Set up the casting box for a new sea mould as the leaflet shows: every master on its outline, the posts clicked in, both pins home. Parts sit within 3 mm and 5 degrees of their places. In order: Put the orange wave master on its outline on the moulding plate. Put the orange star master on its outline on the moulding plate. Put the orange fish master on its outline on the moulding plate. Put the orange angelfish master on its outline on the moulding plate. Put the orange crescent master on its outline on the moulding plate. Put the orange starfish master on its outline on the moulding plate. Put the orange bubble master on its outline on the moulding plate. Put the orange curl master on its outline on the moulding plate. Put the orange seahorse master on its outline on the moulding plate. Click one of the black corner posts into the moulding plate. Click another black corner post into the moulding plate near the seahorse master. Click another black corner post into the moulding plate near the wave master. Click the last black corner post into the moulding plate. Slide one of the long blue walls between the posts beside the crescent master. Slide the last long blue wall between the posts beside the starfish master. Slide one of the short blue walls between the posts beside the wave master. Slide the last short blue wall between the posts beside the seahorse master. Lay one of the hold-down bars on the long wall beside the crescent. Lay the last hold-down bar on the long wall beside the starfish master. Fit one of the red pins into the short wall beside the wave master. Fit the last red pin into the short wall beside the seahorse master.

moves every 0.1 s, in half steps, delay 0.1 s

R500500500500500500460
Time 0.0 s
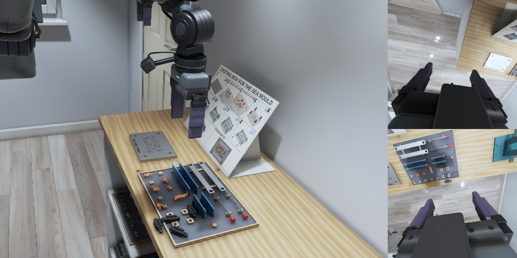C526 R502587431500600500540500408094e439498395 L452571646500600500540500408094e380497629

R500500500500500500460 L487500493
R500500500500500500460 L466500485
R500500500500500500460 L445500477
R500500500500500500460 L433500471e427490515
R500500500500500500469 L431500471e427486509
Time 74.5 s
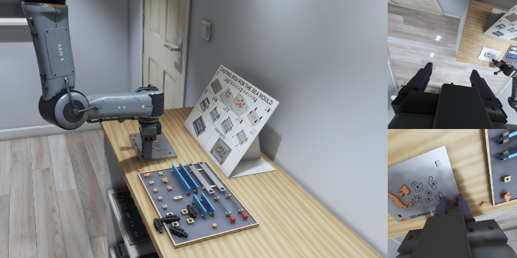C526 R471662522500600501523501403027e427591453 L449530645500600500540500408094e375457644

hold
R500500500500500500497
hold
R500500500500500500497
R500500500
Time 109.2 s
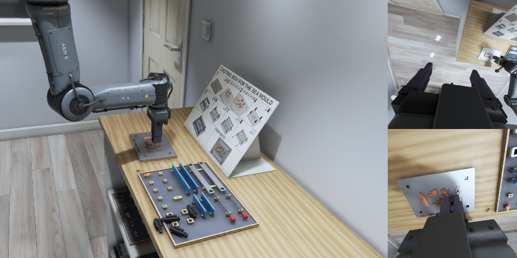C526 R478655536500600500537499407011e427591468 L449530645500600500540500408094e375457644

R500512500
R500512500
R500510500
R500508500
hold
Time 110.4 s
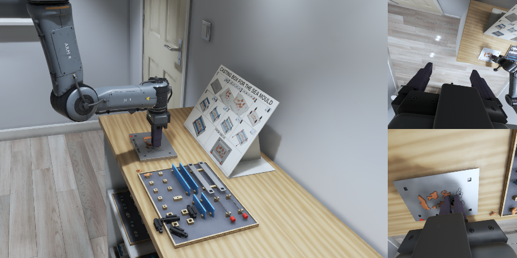C526 R478660537499600500538500408011e430591467 L449530645500600500540500408094e375457644

R502506500
R500508500
R500508500
hold
hold
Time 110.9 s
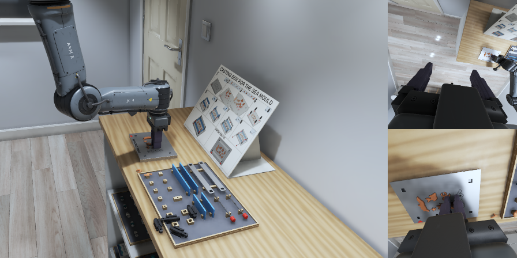C526 R478661537499600500538500408012e432590467 L449530645500600500540500408094e375456644

hold
R500506498500518500500
R502506496500536500500
R499504494500548500500
R501504494500554498500
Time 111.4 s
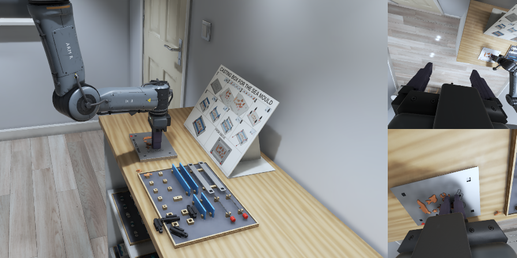C526 R478661536499600500521500402011e429591466 L449530645500600500540500408094e375457644

R499504494500558498500
R499502492500564500500
R499502492500568500500
R497502492498570500500
R497502492498570500500
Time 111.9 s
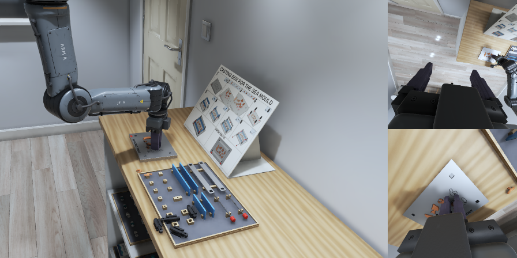C526 R478662535499600501463500407011e424591465 L449530645500600500540500408094e375457644

R497502492500570500500
R495502494500568500500
R495502494500566500500
R495502494500562498500
R496502496498556500500
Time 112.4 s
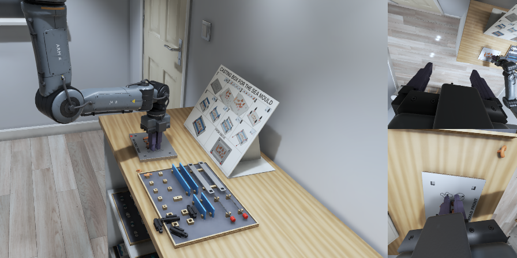C526 R477662533499600501414500449011e420592464 L449530645500600500540500408094e375457644

R496502498498548500500
R496502500500540500500
R496502500500524500500
R496500502500508500500
hold
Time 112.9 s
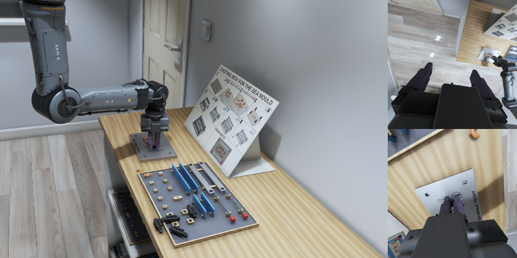C526 R476662532500600500402500482011e419592464 L449530645500600500540500408094e375457644

hold
R500502504500476500500
R502502504500454500500
R504502504500446500500
R504502504500450500500
